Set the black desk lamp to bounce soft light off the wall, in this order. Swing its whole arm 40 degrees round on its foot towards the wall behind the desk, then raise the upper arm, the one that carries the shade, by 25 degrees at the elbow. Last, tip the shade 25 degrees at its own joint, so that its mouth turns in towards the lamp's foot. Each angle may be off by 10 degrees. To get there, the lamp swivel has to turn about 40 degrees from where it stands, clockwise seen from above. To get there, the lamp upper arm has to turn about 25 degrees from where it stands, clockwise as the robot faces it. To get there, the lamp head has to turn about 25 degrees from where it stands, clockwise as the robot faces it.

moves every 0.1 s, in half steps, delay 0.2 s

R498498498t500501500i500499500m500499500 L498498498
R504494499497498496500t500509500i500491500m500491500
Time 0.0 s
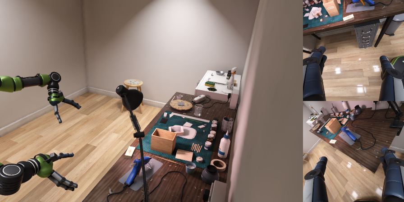C524 R429665431571554546532533411126t500425646i512574647m488574647e317605394 L386665553568571481451525416126t500575645i512426647m488426647e303604512

R510486501493496491500t500512500i500488500m500488500
R522476499487492482500t500511500i500489500m500489500
R532466499482490474500t500510499i500490499m500490499
R540458498477488469500t500511500i500489500m500489500
R544454498475488465500t500511500i500489500m500489500
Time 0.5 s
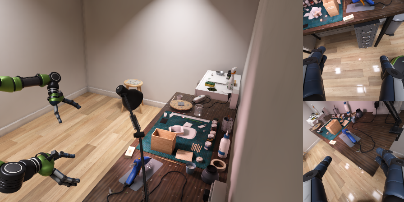C524 R433661431574550545538523411103t500439646i512559647m488559647e318605394 L386665553568571481451525416126t500575645i512426647m488426647e303604512

R546452495475488465500t500512500i500488500m500488500
R548452495475486465500t500511500i500489500m500489500
R550452495475486465500t500511500i500489500m500489500
R550452495473486466500t500511500i500488500m500488500
R551452493473486464500t500503500i500497500m500497500
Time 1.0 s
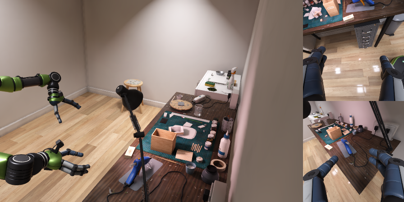C524 R443651430581538544550495413068t500456646i512542647m488542647e324606394 L386665553568571481451525416126t500575645i512426647m488426647e303604512

R551452493475486465500t500512498i500491499m500491499
R553450492475488465500t500502500i500498500m500498500
R555452492475488465500t500510498i500491499m500491499
R558452494475486465500t500499500i500499500m500499500
R558454494475486465500
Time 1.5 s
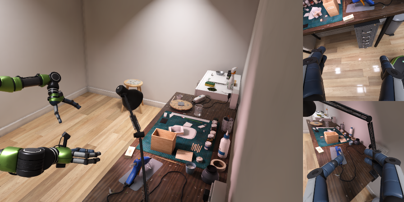C524 R456640429585525546553464423049t500467645i512533646m488533646e332606393 L386665553568571481451525416126t500575645i512426647m488426647e303604512

R558456496475486465500t500497501
R560458497475488465500i500502500m500502500
R563458501473488466500
R565460505473488466500
R566464509475486465500
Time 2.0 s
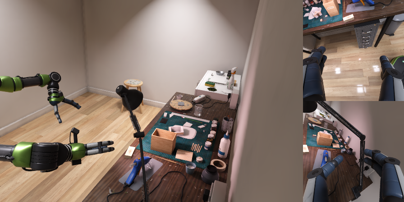C524 R468631429585512551547440436049t500466645i512533646m488533646e341606393 L386665552568571481451525416126t500575645i512426647m488426647e303604512

R567470515475488467500
R561478519480490471500
R552484523485492478500
R535492517490494487500
R516494510
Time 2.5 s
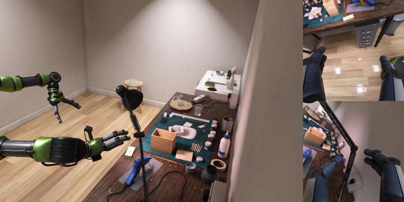C524 R484624433581501558534418454050t500466645i512533646m488533646e358603393 L386665552568571481451525416126t500575645i512426647m488426647e303604512

R503498504498500498500
R498498500
hold
hold
hold
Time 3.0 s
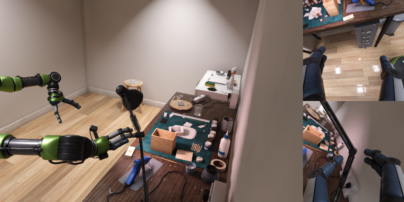C524 R486624434581500559532416456050t500466645i512533646m488533646e360602393 L386665552568571481451525416126t500575645i512426647m488426647e303604512

hold
R498498498
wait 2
R510500511t500505500i500495500m500495500
R524504523502500500500t500508500i500492500m500492500
R535504531t500506499i500495500m500495500
R535502529t500502500 L500500500
R523498519t500505500i500495500m500495500
hold
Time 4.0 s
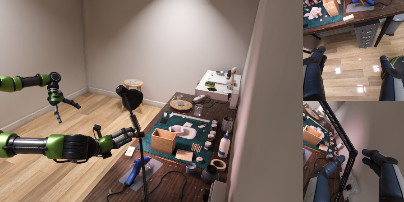C524 R489625437581500559532416456038t500472645i512528646m488528646e364601394 L386665552568571481451525416126t500575645i512426647m488426647e303604512

hold
Rt500506498i500496499m500496499
R498498498t500503500i500497500m500497500
Rt500504500i500496500m500496500
hold
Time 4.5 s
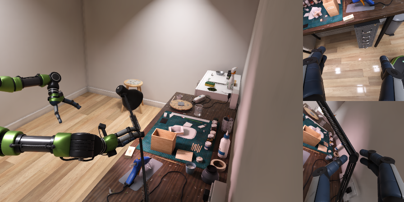C524 R492625440581499559532416455027t500478645i512523646m488523646e367600395 L386665552568571481451525416126t500575645i512426647m488426647e303604512

Rt500504501i500496501m500496501
Rt500498500i500496500m500496500
Rt500498500i500496500m500496500
Rt500508497i500496498m500495498
Rt500515495i500492497m500492497
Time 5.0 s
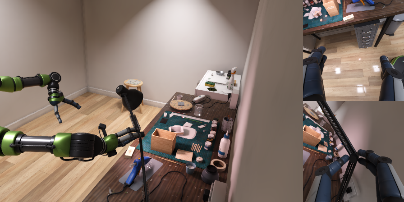C524 R493625440581500559532416455020t500480646i512517647m488517647e367600395 L386665553568571481451525416126t500575645i512426647m488426647e303604512

Rt500510497i500497498m500495498
R500496500i500498499m500494498
R508496503500508500500t500509497i500497499m500492497
R521496507500516500500t500511496i500495499m500491497
R536498513500526500500
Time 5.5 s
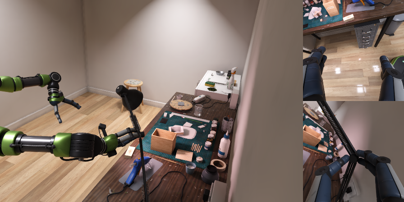C524 R493625440581500559532417455015t500483645i512514645m488517646e367600395 L386665553568571481451525416126t500575645i512426647m488426647e303604512

R547498517500532500500
R553498517500536500500i500496498
R555498514500536500500
R556498510500536500500
R555498506500538500500
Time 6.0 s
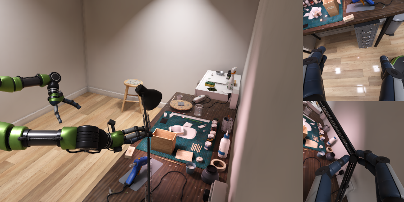C524 R502625443591500540522416450014t500483645i512513645m488516646e369599398 L386665553568571481451525416126t500575645i512426647m488426647e303604512

R555498502500538500500
R555498500500538500500
R553496492502536500500
R550492485504536499500
R537480464512532496500
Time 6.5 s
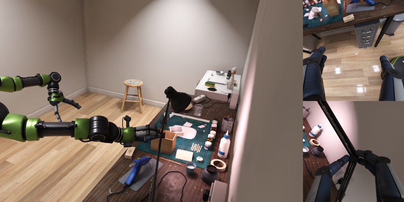C524 R515625443599499513506416446014t500483645i512513645m488516646e377595404 L386665553568571481451525416126t500575645i512426647m488426647e303604512

R520468445519528493500t500512495i500494498m500490496
R495460426527518490500t500514495i500493498m500489496
R475456413531510488500t500515494i500493497m500488495
R462458404532504485500
R456462403534502485500t500514494m500489496
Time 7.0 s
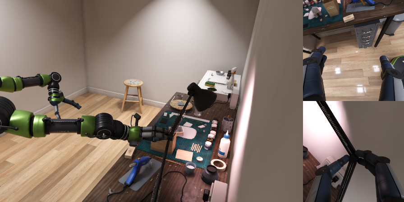C524 R521620434600495492491424436014t500483645i512513645m488516646e382592406 L386665553568571481451525416126t500575645i512426647m488426647e303604512

R455468401534500485500
R453476402534500483500
R453482402534500483500
R454488404532500483500
R460492417528500486500
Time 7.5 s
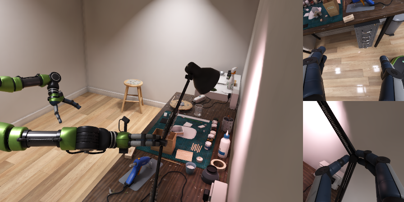C524 R511612411598486488483446418014t500483644i512513645m488516646e367600396 L386665553568571481451525416126t500575645i512426647m488426647e303604512

R468496436523500489500
R478498461
hold
hold
R496498499
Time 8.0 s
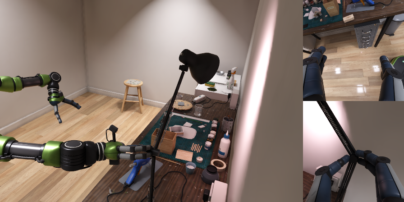C524 R506611398597482486479460411014t500483644i512513645m488516646e362602393 L386665552568571481451525416126t500575645i512426647m488426647e303604512

hold
Rt500511496i500494498m500491497
Rt500504499i500498499m500497499
Rt500499500i500501500m500501500
Rt500498500i500502500m500502500
Rt500497500i500503500m500503500
Rt500497500i500504500m500504500
hold
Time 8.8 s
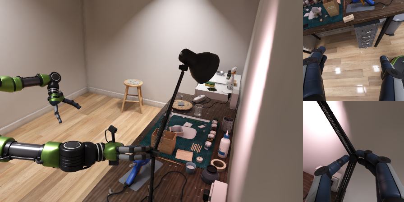C524 R506611398597482486479460411018t500481645i512514645m488517646e362602392 L386665553568571481451525416126t500575645i512426647m488426647e303604512

Ri500504501
R497496505t500496500i500506501m500504500
R495484519t500488500i500515501m500512500
R493470535t500480500i500522501m500520500
R507450551t500475501i500527501m500526501
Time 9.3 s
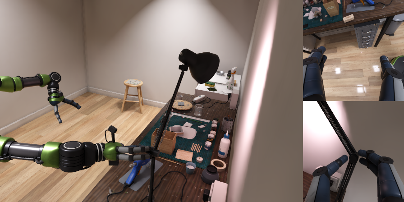C524 R506611398597482486479460411026t500477645i512520646m488522646e362602392 L386665552568571481451525416126t500575645i512426647m488426647e303604512

R527434561496502499500t500481500
R545424562492504499500m500511500
R555422559486504502500
R558422554479504505500
R558422550471506508500
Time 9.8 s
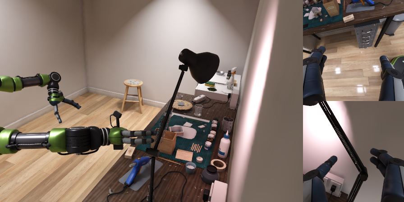C524 R509601409597481485478458412082t500450646i512549647m488549647e365601395 L386665553568571481451525416126t500575645i512426647m488426647e303604512

R551426547467506509500
R545428544465504511500
R538434539463504511500
R531436536461502512500
R527438536462502514500
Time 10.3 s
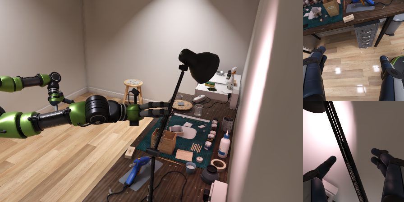C524 R522585421597483486478440423084t500449645i512550647m488550647e378594401 L386665553568571481451525416126t500575645i512426647m488426647e303604512

R526436539464500513500
R524430541466500513500
R520426544465498511500
R518422542467496511500
R513418536469496511500
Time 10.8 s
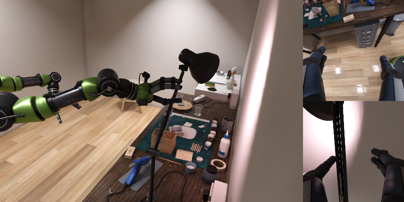C524 R529569431599489489485417446084t500449645i512550647m488550647e392584408 L386665553568571481451525416126t500575645i512426647m488426647e303604512

R507412519473494510500
R498408500475494508500
R488412475479494507500
R480420456484494504500t500502501
R473432439
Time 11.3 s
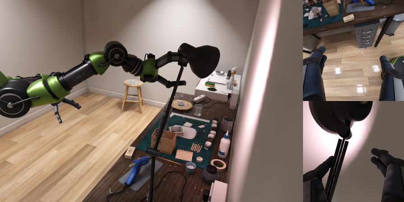C524 R532554436600494495492407464086t500447645i512550647m488550647e399577412 L386665553568571481451525416126t500575645i512426647m488426647e303604512

R468442434500496498500t500503501
R470456436507498495500
R474468447511498494500
R483482464t500502500
hold
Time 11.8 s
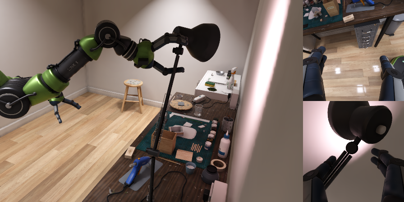C524 R526539424600494498494406468084t500448646i512550647m488550647e401577405 L386665552568571481451525416126t500575645i512426647m488426647e303604512

hold
hold
hold
Rt500500499
hold
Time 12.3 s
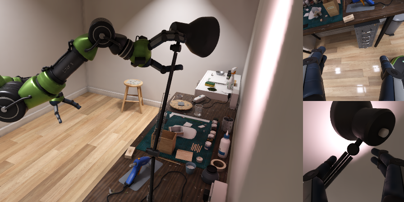C524 R525537421600493498493406465083t500449646i512550647m488550647e400577404 L386665553568571481451525416126t500575645i512426647m488426647e303604512

R496496499
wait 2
R498496500494500503500
R499496504485500506500t500500501
R501494508477500509500
R502496512473500512500
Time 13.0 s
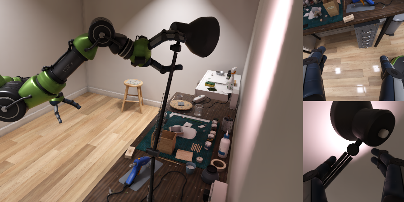C524 R525537421600494498494406467084t500449645i512550647m488550647e400577404 L386665553568571481451525416126t500575645i512426647m488426647e303604512

R501496510475500512500
R501496510477500511500
R499496510479500509500
R501496510477500509500t500501500
R499494508475500510500t500505500i500497500m500497500
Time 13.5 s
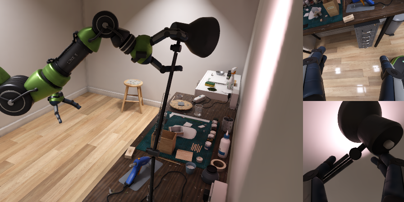C524 R526537424600501499501401483087t500446646i512551647m488550647e404572408 L386665552568571481451525416126t500575645i512426647m488426647e303604512

R499492506471500510500t500510500i500494500m500494500
R497492505467500511500t500515500i500491500m500491500
R497492505465500511500m500494500
R497492505466500513500t500513500i500492501m500498500
R497492505465498511500t500510500i500494501m500502500
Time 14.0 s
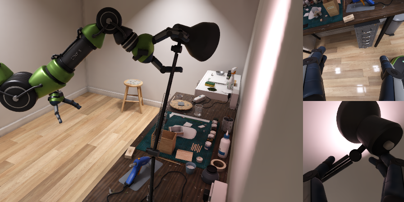C524 R527538425600505498505400492085t500445645i512551646m488544647e405571409 L386665553568571481451525416126t500575645i512426647m488426647e303604512

R496492503469498511500t500508501i500494501m500504500
Rt500507501i500495501m500505500
Rt500506501i500495501
Ri500496501m500503500
Rt500510501i500494501m500499500
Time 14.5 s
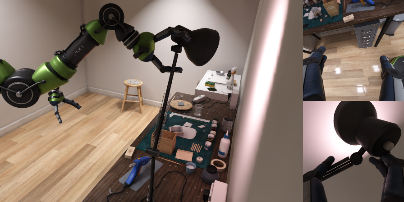C524 R527538427600509498509400499088t500444645i512553646m488546647e407568411 L386665552568571481451525416126t500575645i512426647m488426647e303604512

Rt500513500i500492501m500497500
R496492499477498505500t500514500i500490501m500496500
R496492501473498508500
R496492501471498508500t500511501i500492501m500499500
R496492501471500508500t500509501i500493501m500502500
Rt500508501i500494501m500503500
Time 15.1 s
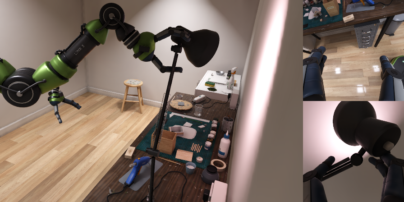C524 R528538427599510498510400502086t500445645i512553646m488544647e407568411 L386665552568571481451525416126t500575645i512426647m488426647e303604512

Rt500507501i500495501m500504500
hold
Rt500509501i500494501m500501500
Rt500513501i500492501m500497500
Rt500514501i500491501m500496500
R493492495486498502500t500511501i500493501m500499500
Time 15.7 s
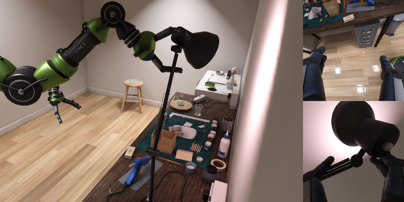C524 R528538427599511497511401504089t500443645i512553646m488547647e407567412 L386665553568571481451525416126t500575645i512426647m488426647e303604512

R493494491494498499500t500505501i500498501m500505500
R490498489505498493500t500501500i500501501m500509500
R490508489519498489500t500505500i500494500m500495499
R490528487528498486500t500513500i500488500m500489499
R492546485534500485500t500513500i500488500m500489500
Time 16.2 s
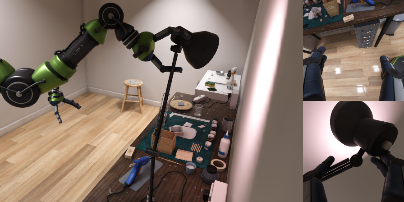C524 R527537426600508497508400499091t500444645i512554647m488551647e407568411 L386665552568571481451525416126t500575645i512426647m488426647e303604512

R491560481538502482500t500512500i500488500m500488500
R488566475542504482500t500512500i500488500m500488500
R483572468542504484500t500512500i500499500m500488500
R479574467542504484500t500512500i500503500m500495500
R476570463544504484500t500505500i500507500m500495500
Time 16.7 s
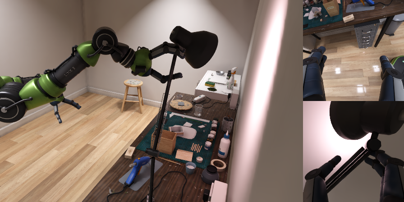C524 R525550421600495496494405468052t500465645i512538647m488531646e396581405 L386665552568571481451525416126t500575645i512426647m488426647e303604512

R474570461544504485500t500504500
R472570462544504485500t500507498i500490499m500493499
R471574464544502485500t500502500i500497500m500499500
R471580466545502487500i500490500
R469584466545500487500i500488500
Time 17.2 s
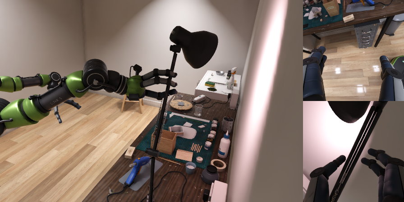C524 R520565413599487490483422439039t500474644i512539646m488524646e383592399 L386665552568571481451525416126t500575645i512426647m488426647e303604512

R465592465545498487500i500488500
R458602464543496488500t500507498i500497499m500495499
R456612462539496488500t500499500i500498500m500501500
R454616462533496491500t500499500i500498500
R456614460525496494500
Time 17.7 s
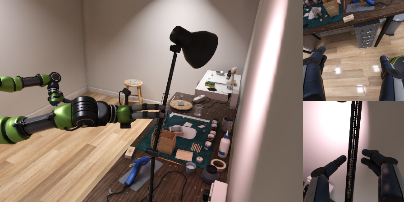C524 R514584407598483487479446419033t500476645i512529646m488524646e372598396 L386665553568571481451525416126t500575645i512426647m488426647e303604512

R460608463518496495500
R469588468512496496500
R478566475
R488536484
R495514493500500500500
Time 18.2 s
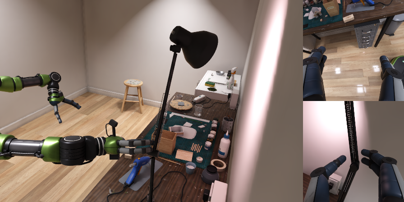C524 R505609398597481487480460410036t500473645i512526646m488526646e362602392 L386665552568571481451525416126t500575645i512426647m488426647e303604512

hold
R498498500
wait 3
R498498500
R498498502
hold
hold
